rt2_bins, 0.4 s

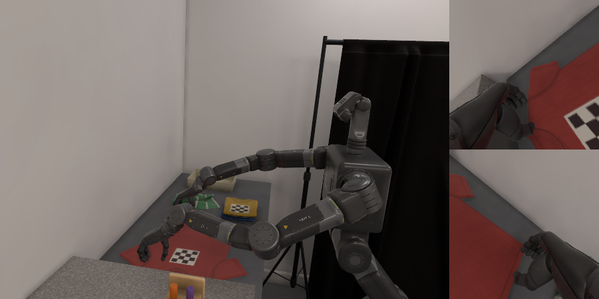R 696 -169 60, 0 0 -100, 100 0 0, 43, tips 15 18 124, 21 76 125, 4 76 125, -12 76 122, -28 79 109. L 695 214 63, 0 0 -100, -100 0 0, 44, tips 15 -18 124, 21 -76 125, 4 -76 125, -12 -77 122, -28 -79 109. Base. Camera 307 1186 760, 15 -96 -26, -98 -17 6

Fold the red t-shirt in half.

0 131 128 114 128 128 128 139 128 128 128 128 128 128 128 128 128 128 128 128 128 128 128 132 131 114 128 128 128 139 128 128 128 128 128 128 128 128 128 128 128 128 128 128 128 128 128 128
